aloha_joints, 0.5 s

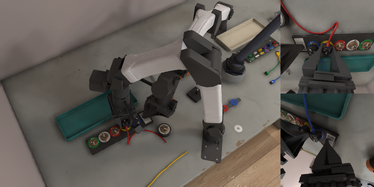R joints 71 67 31 51 92 -86, 316 284 21, 19 47 -86, -34 -79 -51, 0. L joints 0 16 107 56 91 -60, 372 342 32, 2 1 -100, 87 50 2, 30. Camera 231 762 864, 12 -56 -82, -98 -21 0
[-0.004, 0.276, 1.872, 0.977, 1.584, -1.054, 0.39, 1.234, 1.176, 0.537, 0.894, 1.598, -1.506, 0.00]

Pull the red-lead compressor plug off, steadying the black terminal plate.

[0.000, 0.272, 1.868, 0.981, 1.598, -1.040, 0.26, 1.234, 1.177, 0.537, 0.890, 1.603, -1.507, 0.00]
